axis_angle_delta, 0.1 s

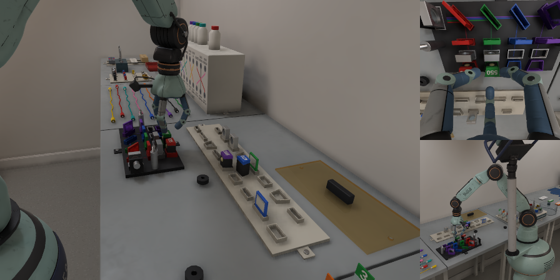R 338 339 79, -5 1 -100, 53 85 -2, 40, tips 0 -28 146, 25 14 147, -24 14 146. Base. Camera 185 -399 393, 32 84 -43, 94 -35 3

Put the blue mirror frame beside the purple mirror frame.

position: 1.0 -3.4 2.5; rotation: -0.73 -0.68 -0.06 0.3; gripper: 4.0; thumb: 0.0 -0.1 0.0; index: 0.0 0.0 0.0; middle: -0.1 0.1 0.0
base: 0.0 0.0 0.0
